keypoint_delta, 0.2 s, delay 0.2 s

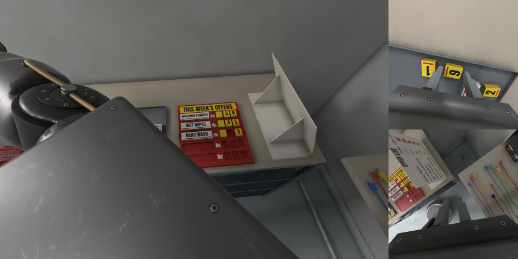R 596 249 152, 3 96 29, 96 6 -28, 20. L -517 689 409, 0 100 0, -8 0 100, 48. Base. Head 44 58. Camera 720, 0 85 53, 100 0 0

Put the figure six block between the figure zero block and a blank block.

R500500500 L500507499500499501501500501 B500500500 E499500
